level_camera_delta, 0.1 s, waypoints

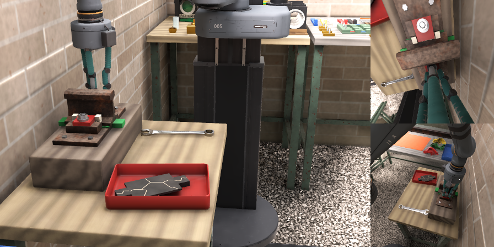R -237 379 1147, 0 100 2, -92 1 -38, 29. Base. Camera 521, 0 37 93, 100 1 0

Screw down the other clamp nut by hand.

R500500500499443499500 B500500500
